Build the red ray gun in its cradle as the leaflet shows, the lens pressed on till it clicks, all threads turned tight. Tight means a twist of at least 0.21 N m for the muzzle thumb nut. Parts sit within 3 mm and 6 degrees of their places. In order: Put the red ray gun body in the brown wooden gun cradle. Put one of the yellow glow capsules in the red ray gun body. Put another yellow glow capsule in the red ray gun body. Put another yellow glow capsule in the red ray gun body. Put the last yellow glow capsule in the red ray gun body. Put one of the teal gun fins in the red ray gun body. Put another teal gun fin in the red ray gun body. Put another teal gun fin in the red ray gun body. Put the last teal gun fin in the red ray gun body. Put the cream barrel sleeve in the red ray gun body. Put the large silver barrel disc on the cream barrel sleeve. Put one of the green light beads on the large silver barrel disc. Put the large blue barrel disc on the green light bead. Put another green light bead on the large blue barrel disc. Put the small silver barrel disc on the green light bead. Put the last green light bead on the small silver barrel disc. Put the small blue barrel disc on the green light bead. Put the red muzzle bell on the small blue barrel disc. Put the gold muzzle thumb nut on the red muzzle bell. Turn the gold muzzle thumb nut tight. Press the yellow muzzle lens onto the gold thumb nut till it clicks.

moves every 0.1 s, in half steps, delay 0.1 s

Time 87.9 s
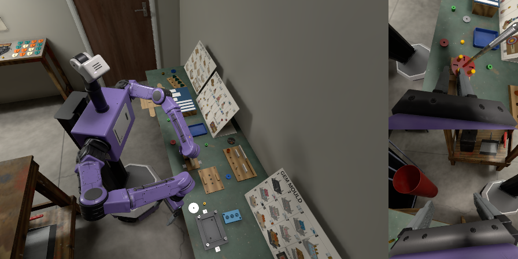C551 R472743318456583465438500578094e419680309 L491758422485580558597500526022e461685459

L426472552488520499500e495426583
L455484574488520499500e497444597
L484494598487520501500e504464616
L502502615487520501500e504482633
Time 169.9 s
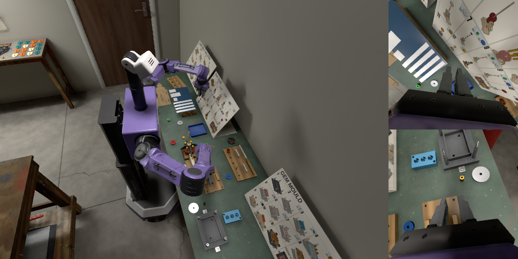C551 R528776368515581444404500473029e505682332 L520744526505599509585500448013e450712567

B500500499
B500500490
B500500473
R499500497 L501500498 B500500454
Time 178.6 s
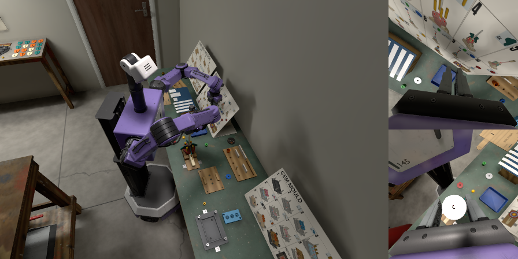C551 R497727433445581520535500594057e477647365 L541744498507599507569500428013e484712555

R500508500
R500510500
R500510500
R498510499
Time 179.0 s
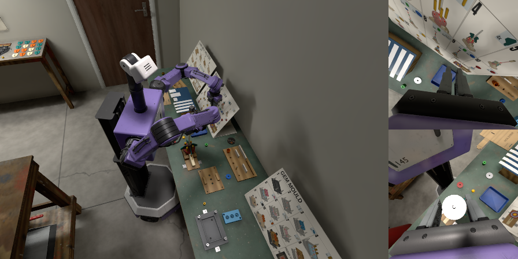C551 R497728433445581520535500594057e478647365 L541744498507599507569500428013e484712555

R498506499
R500504500
hold
R500500500
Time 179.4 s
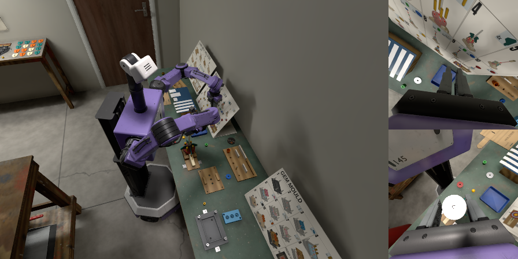C551 R497729433445581520535500594057e478647365 L541744498507599507569500428013e484712555

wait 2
R500512500
R500528500
R500556500
R501576498
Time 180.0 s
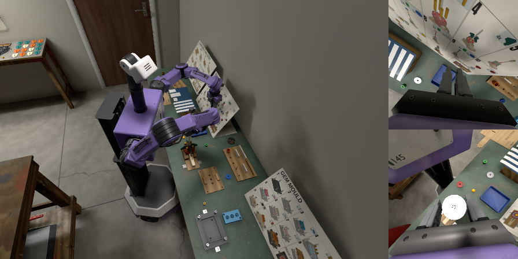C551 R497732433445581520535500594057e479648366 L541744498507599507569500428013e484712555

R498592499
R500594500
R500592500
R500582500
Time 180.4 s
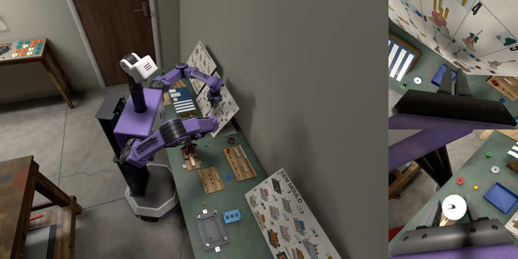C551 R497747433445581520535501594057e485653369 L541744498507599507569500428013e484712555

R500562500
R501538498
R501518498
hold
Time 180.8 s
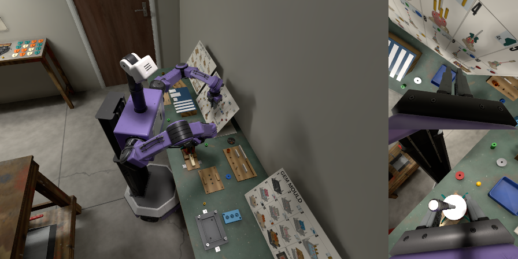C551 R497760433445581520535501594057e491659373 L541744498507599507569500428013e484712555

hold
hold
R498500499500500500510
hold
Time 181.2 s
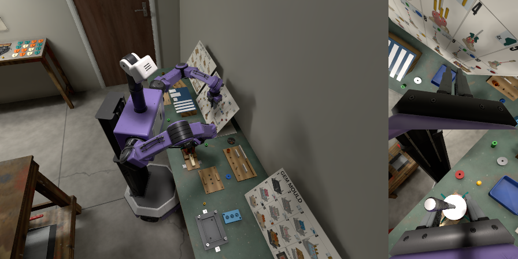C551 R498761433445581520535500594057e491659373 L541744498507599507569500428013e484712555

hold
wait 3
R506490499
R513480495
R526462491
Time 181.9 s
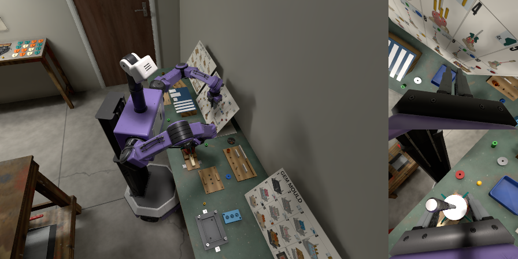C551 R498760433445581520535500594067e491659372 L541744498507599507569500428013e484712555

R533452486500500500471
R538446475
R538452458
R533466426
